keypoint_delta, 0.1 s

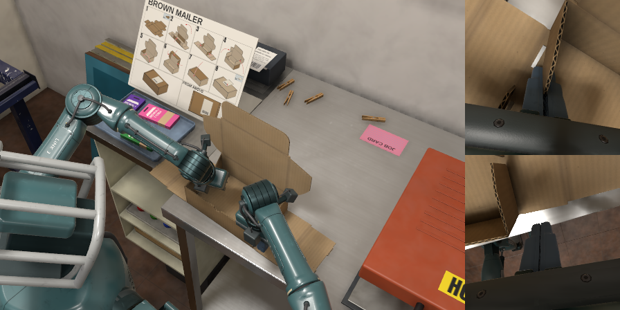R 67 972 580, 7 100 6, 78 -2 -63, 0. L -55 1023 812, 18 87 46, 93 0 -36, 2. Base. Camera 1041, 0 75 66, 100 0 0

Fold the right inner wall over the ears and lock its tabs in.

R551506507503502489510499483 L498519496504497503496497506 B500500500
